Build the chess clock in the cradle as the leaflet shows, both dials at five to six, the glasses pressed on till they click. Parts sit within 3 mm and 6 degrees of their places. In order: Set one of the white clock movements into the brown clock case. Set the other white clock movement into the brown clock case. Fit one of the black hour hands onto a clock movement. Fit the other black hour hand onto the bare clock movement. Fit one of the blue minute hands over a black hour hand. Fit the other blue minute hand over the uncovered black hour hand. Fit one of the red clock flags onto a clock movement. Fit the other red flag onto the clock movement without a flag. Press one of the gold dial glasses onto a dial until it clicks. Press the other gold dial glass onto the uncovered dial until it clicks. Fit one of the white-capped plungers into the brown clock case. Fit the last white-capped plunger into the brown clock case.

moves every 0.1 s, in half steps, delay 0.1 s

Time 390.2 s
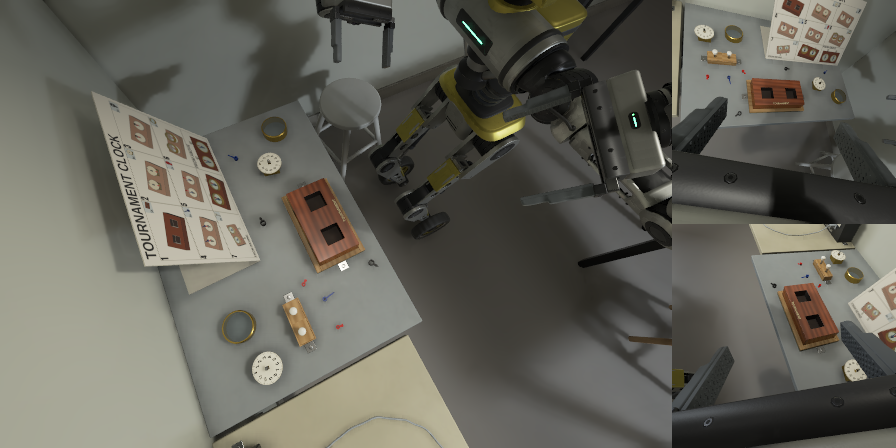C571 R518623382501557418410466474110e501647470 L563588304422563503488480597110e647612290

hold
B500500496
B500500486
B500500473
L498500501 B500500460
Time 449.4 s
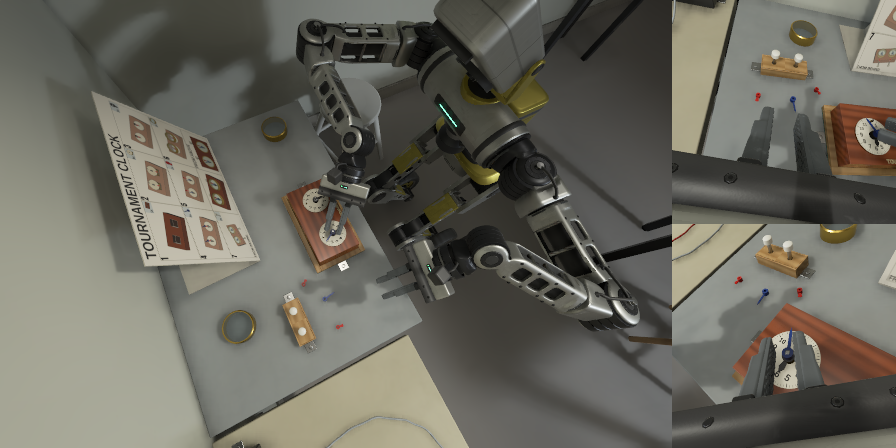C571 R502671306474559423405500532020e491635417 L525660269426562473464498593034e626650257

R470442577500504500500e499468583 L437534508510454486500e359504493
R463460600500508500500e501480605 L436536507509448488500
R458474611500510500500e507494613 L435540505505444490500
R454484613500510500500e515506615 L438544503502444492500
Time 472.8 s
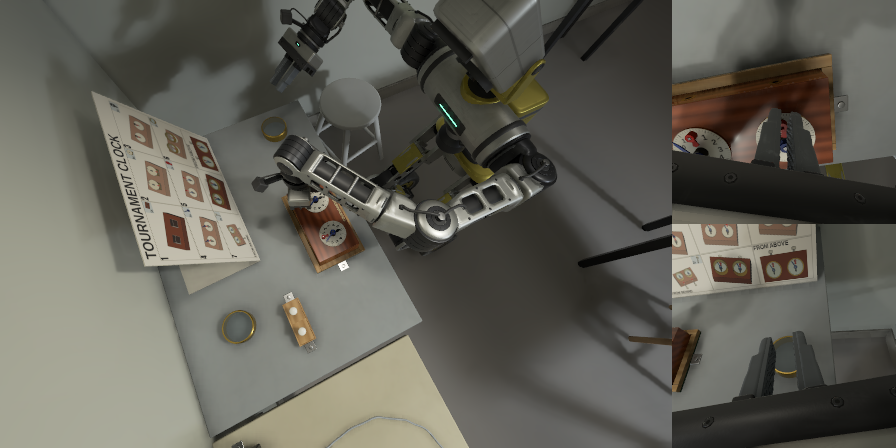C571 R464658402434557451440500580020e524647494 L484679327500600500496500600008e548636296

L500508500
L500510500
L500508500
hold
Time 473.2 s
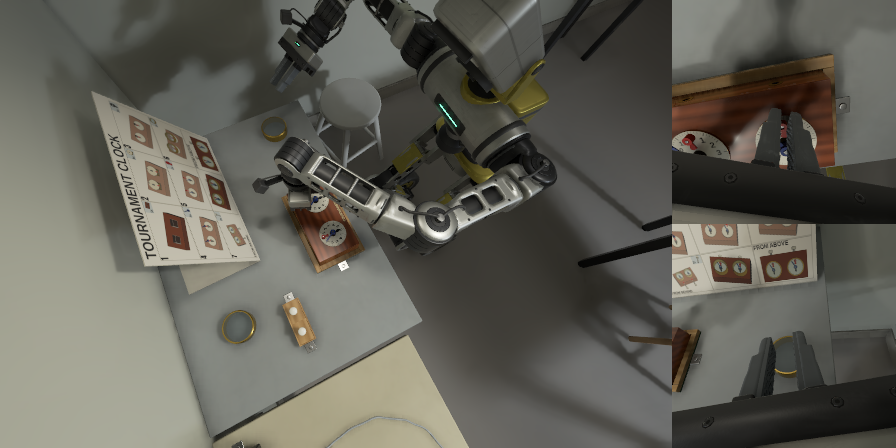C571 R464658402434557451440500580020e524647494 L484681327500600500496500600008e548637295

hold
L500500500500500500510
L500500500500500500509
R500502500 L500498500
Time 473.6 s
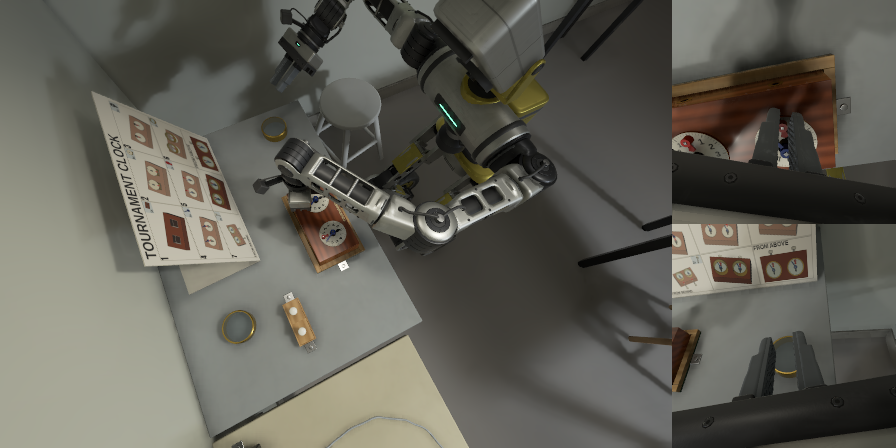C571 R464658402434557451440500580020e524647494 L484681327500600500496500600018e548637295

R498514497502496499500 L498482501
R495530491503488498540 L499462498
R493544485504478495540 L507442489498498508500
R494556483506472494540 L518430475497496518500
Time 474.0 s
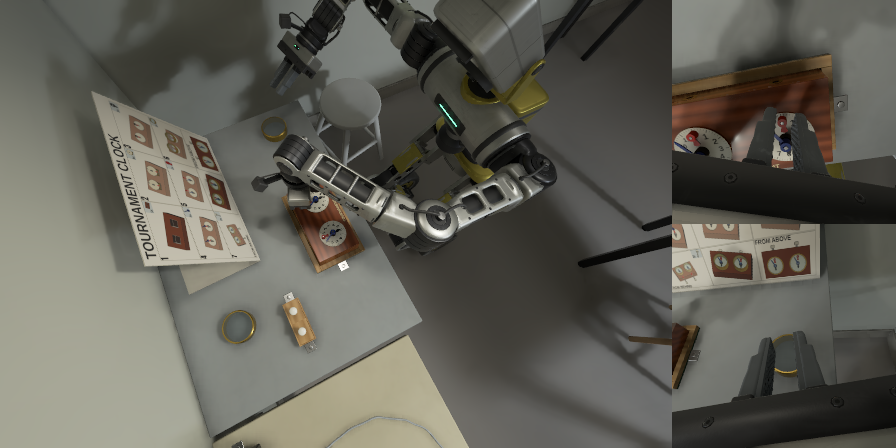C571 R464663400438559448435500576049e524648494 L484676327499600500496500600017e549633295

R494558483506470494536 L534436453496494528500
R494556483506470494500 L551450434495492534500
R496546486505476497500 L561466420494490536500
R498534492503484498500 L565476418495490538500
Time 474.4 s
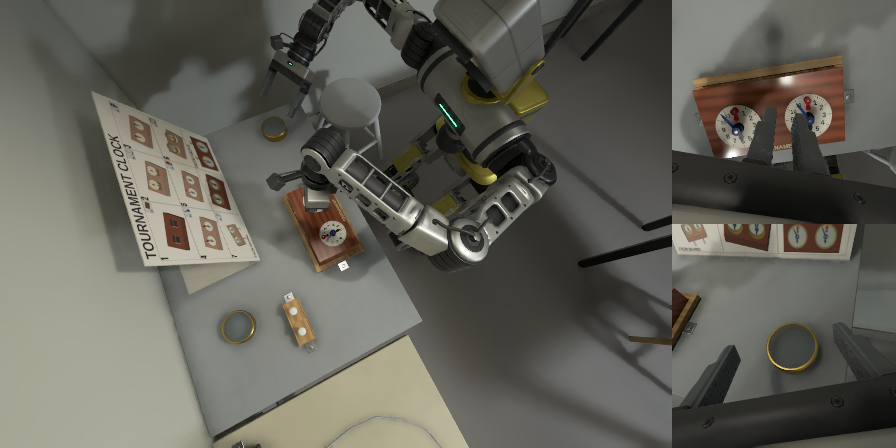C571 R462675396453563438420500560096e523649493 L493663315477597496490502599017e566629276

R498518497 L566486417494490539500
L568490416494490539500
L568494416494492539500
L568494416494492539500
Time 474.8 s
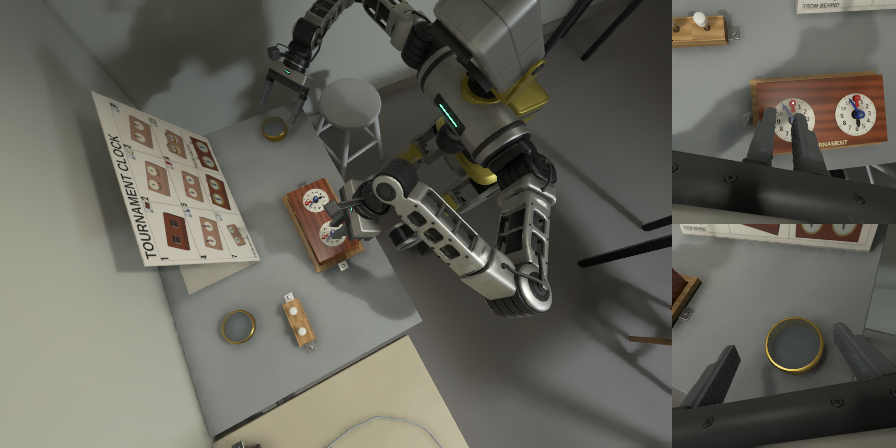C571 R462678396457564437417500556096e522649492 L507660297449585488482502598017e593636260

L568494416493490537500
L568494416493490535500
L562496424495492529500
L553496437496494524500
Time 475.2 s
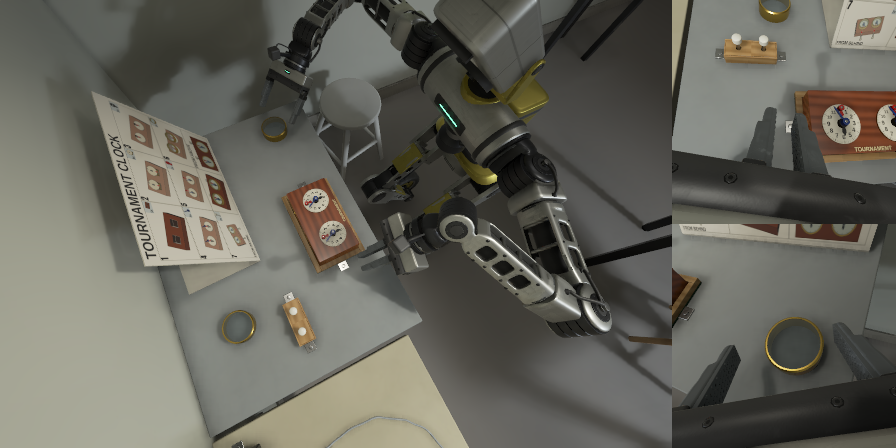C571 R462678396457564437417500556096e522649492 L520659281431570481475502597017e617643256

R500500500 L541498451497496518500
L528498466498498513500
L515498482
hold
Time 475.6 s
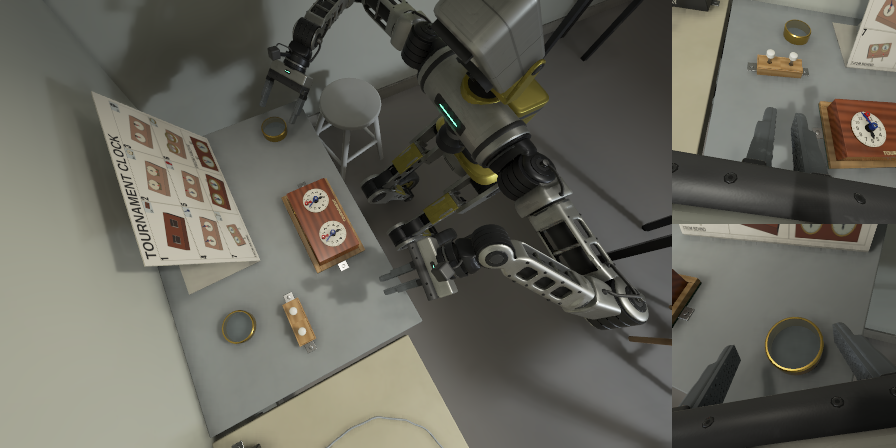C571 R462678396457564437418500557096e522649492 L530658269421558477472500596017e639648261

hold
hold
R494516499500498500500
R488530496
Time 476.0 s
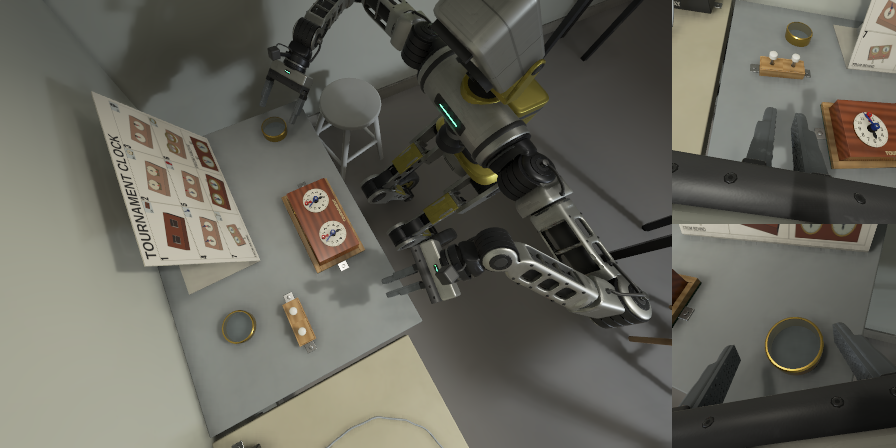C571 R462679395457564437417500556096e522649492 L530658269422558477472500596017e639648261

R484536493
R488534491
R489532490
R492530491
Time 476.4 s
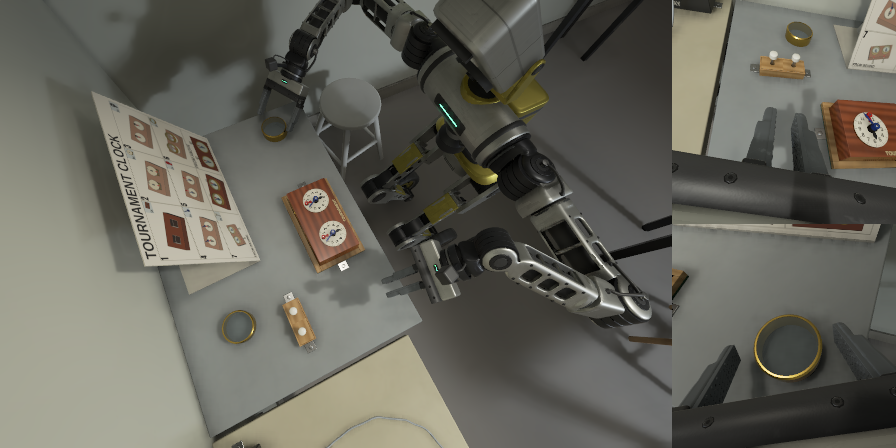C571 R459687394457564436417500556096e519649490 L530658269422558477472500596017e638648261

R495524491500498500500
R496518493
R497512495
R498508497
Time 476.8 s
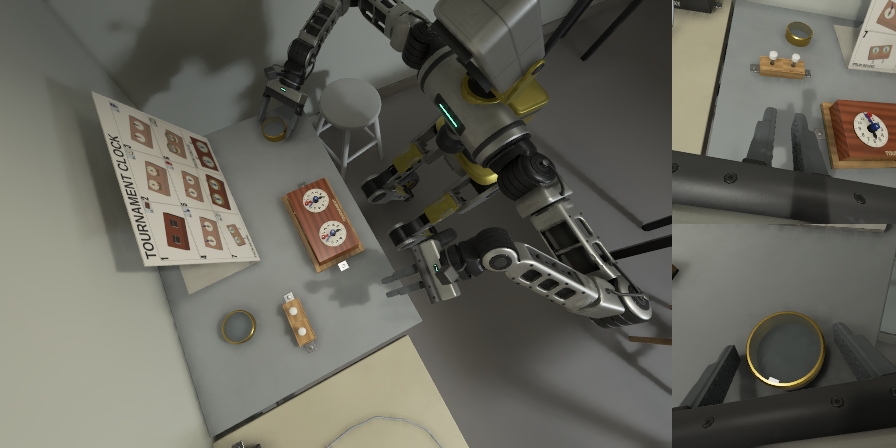C571 R458691392458564436417500555096e518650489 L530658269422558477472500596017e638648261

hold
hold
R500500500500500500466
hold
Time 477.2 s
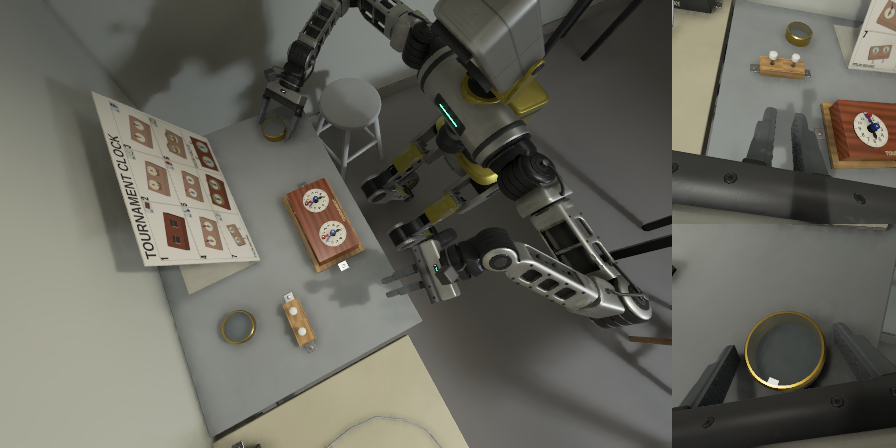C571 R457692392458564436417500555087e517650489 L530658269422558477472500596017e638648261

hold
R500502500
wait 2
R500484500
R501462497e500486500 Le498500501
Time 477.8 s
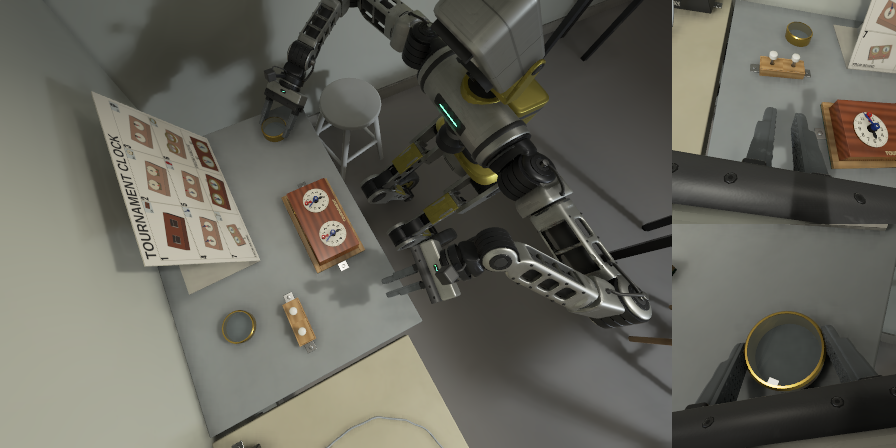C571 R457692392458564436417500555074e517650489 L530658269422558477472500596017e638648261

R505436490
R510422478
R522420456
R533424435
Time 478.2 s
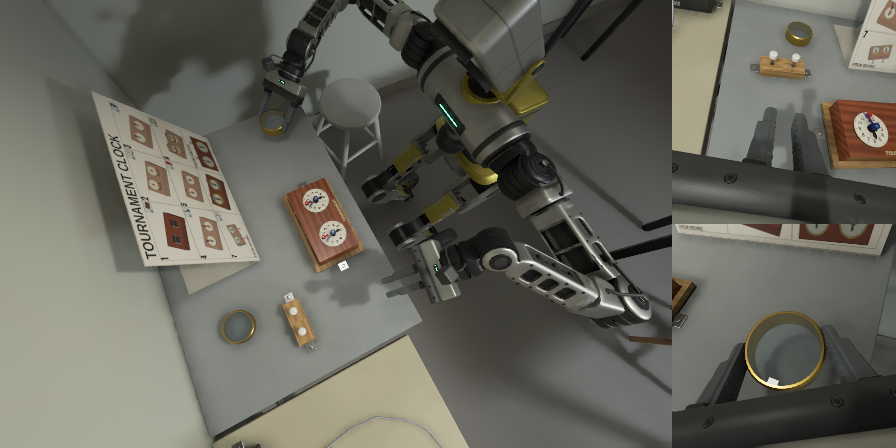C571 R459678388458564436417500555074e515646486 L530658269422558477472500596017e638648261

R542442420
R548462410
R551478403e448462431
R551488400
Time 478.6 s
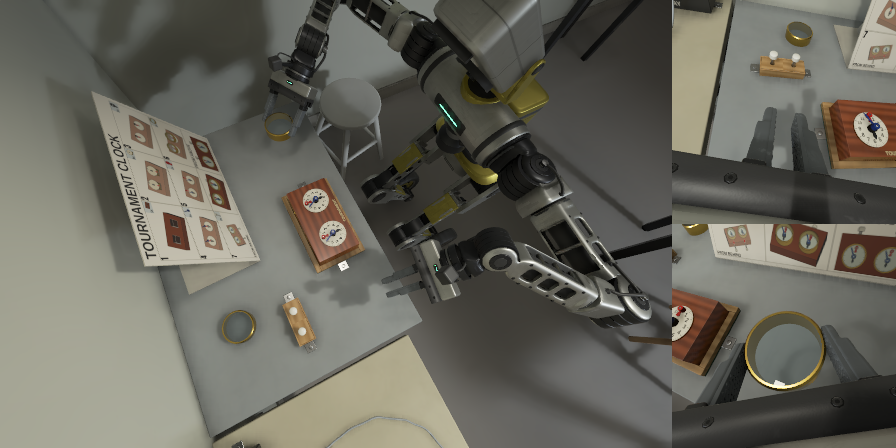C571 R469666370458564436417500555074e504638474 L530658269422558477472500596017e638648261

R551494400
R552502402
R552504402e465472397
R551506403
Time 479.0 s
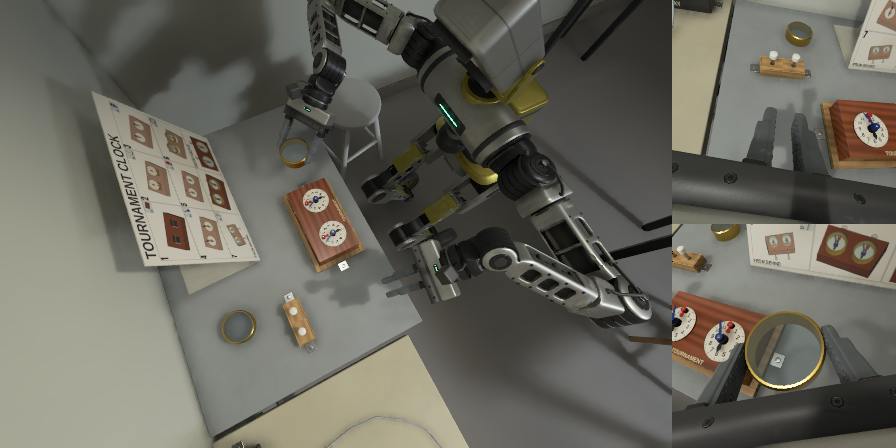C571 R480666348458565436416500555074e494632452 L530658269422558477472500596017e638648261

R545510413500498500500
R539516429
R528518450
R516522469
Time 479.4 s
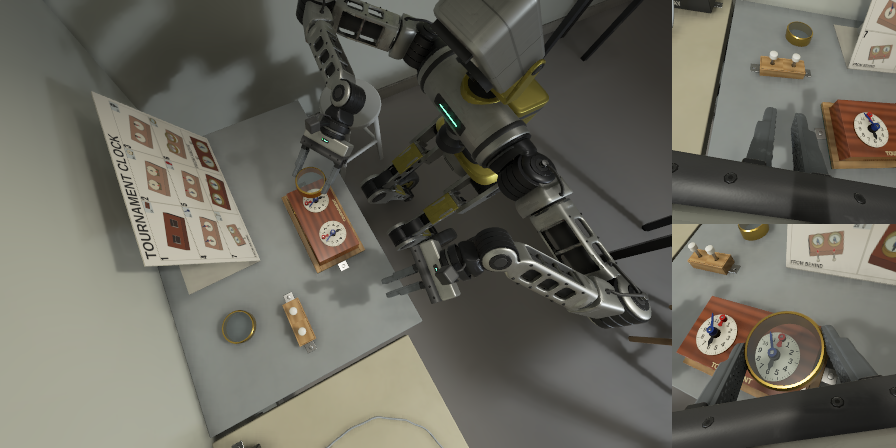C571 R490668331458565436416500554074e491631434 L530658269422558477472500596017e638648261

R508514486
hold
R500500500
hold
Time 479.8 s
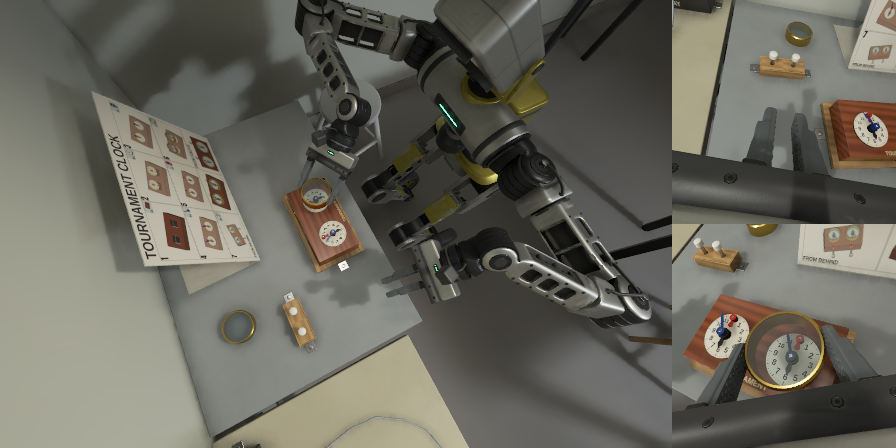C571 R491671328459565436416500554074e491632432 L530658269422558477472500596017e638648261

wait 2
R498512501498502501500e500500500
R496524500
R497526499
R498524501
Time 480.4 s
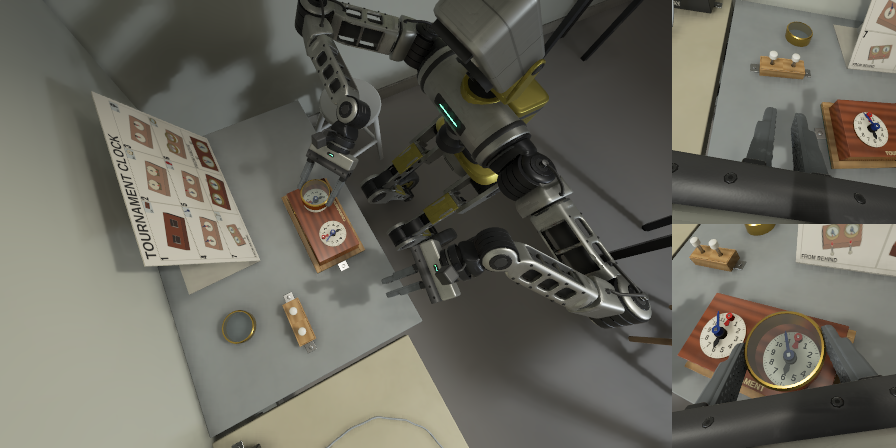C571 R490674328458564436416500555074e490633431 L530658269422558477472500596017e638648261

R500518500
R500516500
R500510500
R501508502
